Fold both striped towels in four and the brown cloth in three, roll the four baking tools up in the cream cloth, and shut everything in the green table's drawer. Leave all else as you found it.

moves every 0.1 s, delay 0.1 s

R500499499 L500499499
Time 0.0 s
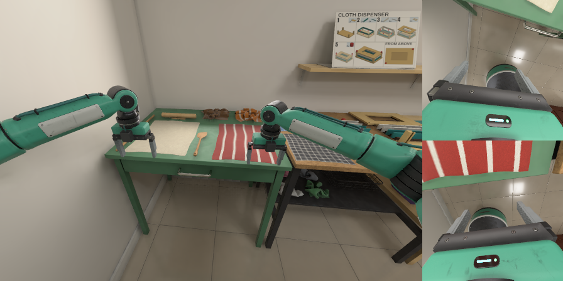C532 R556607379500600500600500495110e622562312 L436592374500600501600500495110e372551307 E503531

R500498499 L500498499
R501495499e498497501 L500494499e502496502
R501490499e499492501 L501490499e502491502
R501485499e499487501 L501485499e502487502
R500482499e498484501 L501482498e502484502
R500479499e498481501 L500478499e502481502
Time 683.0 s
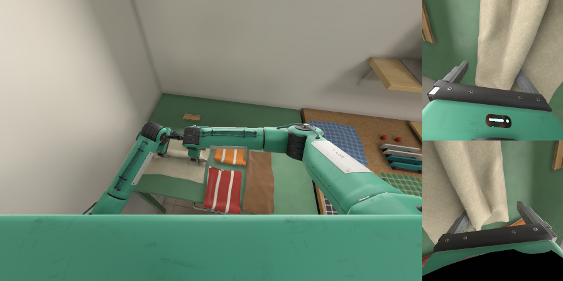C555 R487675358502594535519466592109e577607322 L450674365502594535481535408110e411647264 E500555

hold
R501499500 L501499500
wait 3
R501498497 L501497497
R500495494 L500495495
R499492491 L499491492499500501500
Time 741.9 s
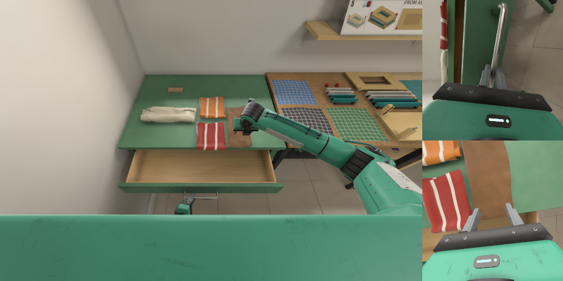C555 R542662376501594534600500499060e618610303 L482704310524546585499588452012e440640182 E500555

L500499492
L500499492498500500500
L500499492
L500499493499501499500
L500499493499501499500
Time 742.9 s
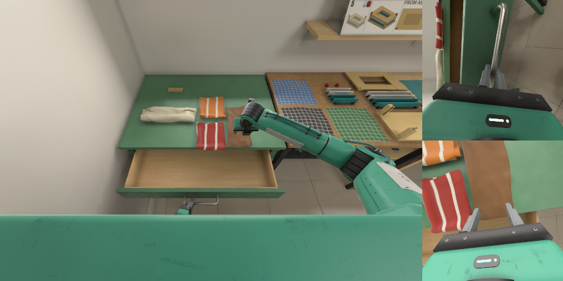C555 R542662376501594534600500499060e618610303 L482704303525551583499585448012e437637179 E500555

L500499493
L500499492498500500500
L500499492
L500499492498500500500
L500499492
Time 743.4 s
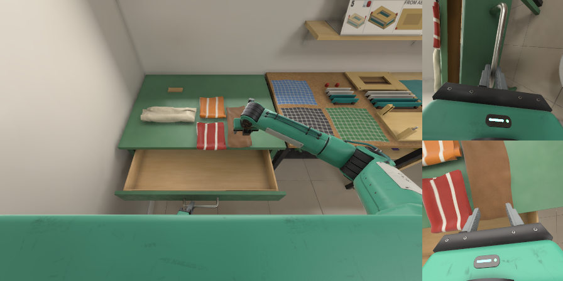C555 R542662376501594534600500499060e618610303 L482704300524553581499584445012e436636177 E500555

L500499492
L500499493498500500500
L500499493
L500499493
L500499492499501499500
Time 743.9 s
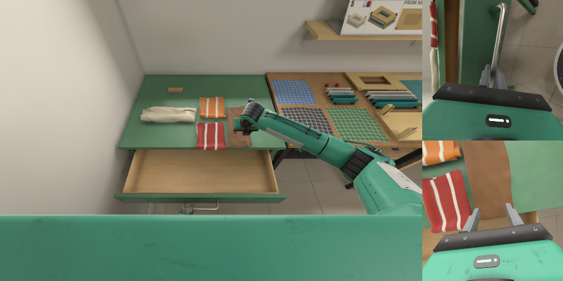C555 R542662376501594534600500499060e618610303 L482704297524556579499582443012e435634175 E500555

L500499492498500499500
L500499492498500500500
L500499492498500500500
L500499492
L500499493499500500500
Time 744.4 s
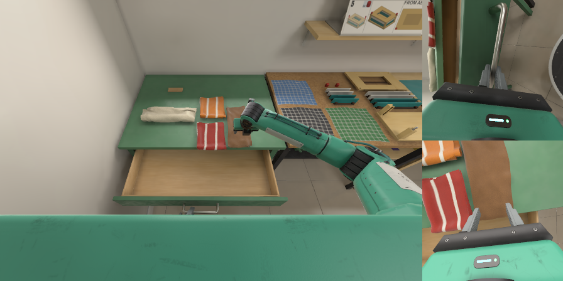C555 R542662376501594534600500499060e618610303 L482704294524558578499580441012e433633174 E500555

L500499493498500500500
L500499492
L500499492498500500500
L500499492
L500499492499500499500
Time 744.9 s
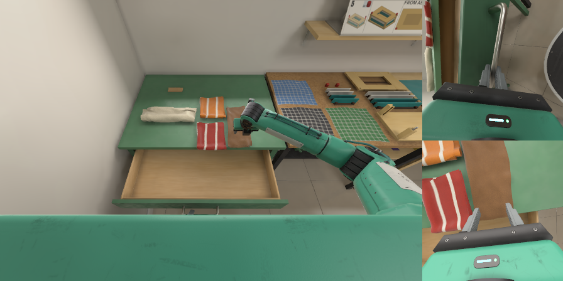C555 R542662376501594534600500499060e618610303 L482705290524560576499579438012e432631172 E500555

L500499492499500499500
L500499493498500500500
L500499493498500500500
L500499492
L500499492498501499500
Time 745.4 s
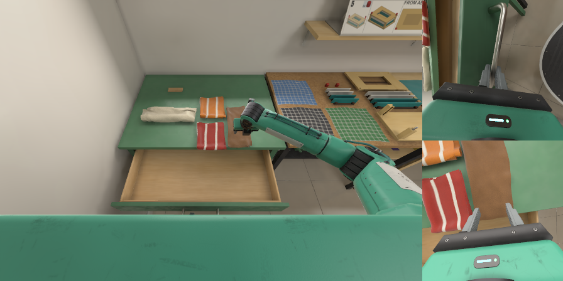C555 R542662376501594534600500499060e618610303 L482705287524562575499577436012e432630171 E500555

L500499492
L500499493498500500500
L500499492
L500499492499500500500
L500499492499500500500
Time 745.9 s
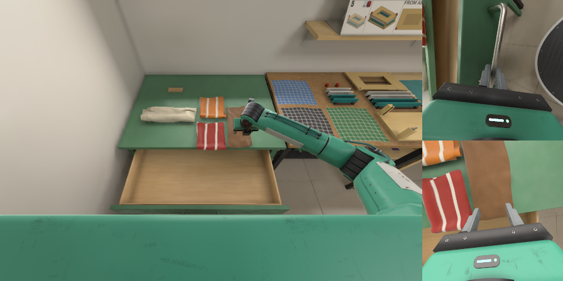C555 R542662376501594534600500499060e618610303 L482705284525564573499575434012e430628169 E500555

L500499492498500500500
L500499492498500500500
L500499499501500500500
hold
hold
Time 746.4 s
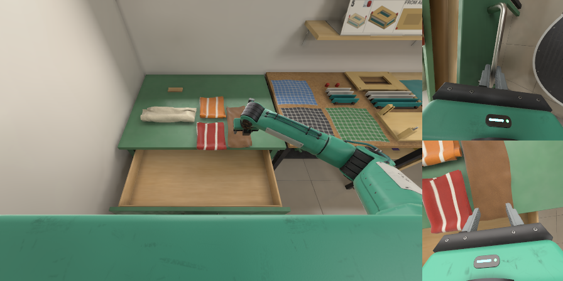C555 R542662376501594534600500499060e618610303 L482705282524565572499575433012e430628168 E500555

hold
hold
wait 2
L500499498
L500499497
L500499496
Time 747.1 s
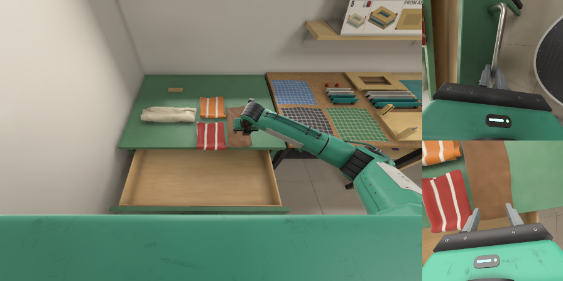C555 R542663376501594534600500499060e618610303 L482705283524565572499575434012e430627168 E500555

L500499495
L500499494
L500499499
hold
hold
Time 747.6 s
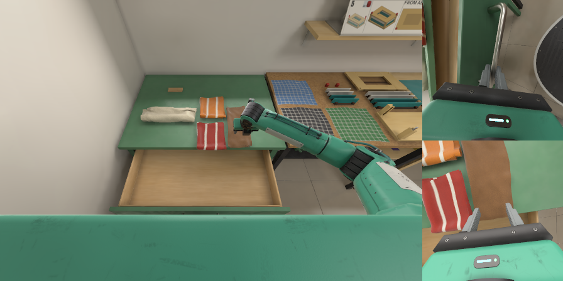C555 R542662376501594534600500499060e618610303 L482705283524565572499575434012e431627168 E500555

hold
hold
hold
L500499499500500500528
hold
hold
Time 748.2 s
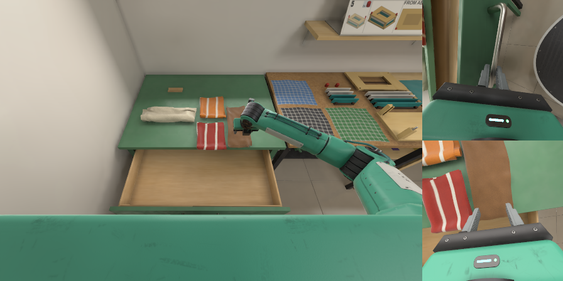C555 R542662376501594534600500499060e618610303 L482705283524565572499575434026e430628168 E500555

hold
hold
hold
L499499499
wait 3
L499497494499500499500
L498493489
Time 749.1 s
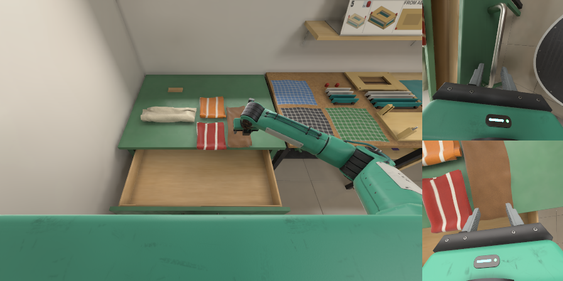C555 R542662376500594534600500499060e618610303 L481704282525565572499574433040e429627168 E500555

L496488484499500499500
L494482483499500499500
L493472489500500500500
L491465498502500500500
L490461507503500500500
